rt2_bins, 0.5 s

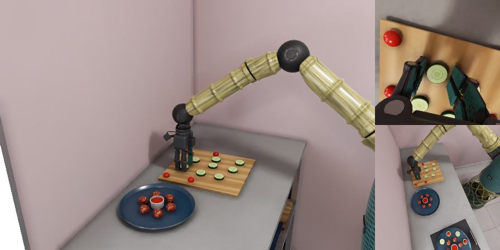R 884 -301 836, -1 0 -100, -10 -99 0, 51. Base. Camera 383 1049 1659, 31 -86 -41, -94 -33 -1

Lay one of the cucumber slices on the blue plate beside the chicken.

0 128 128 127 128 128 127 139 128 128 128
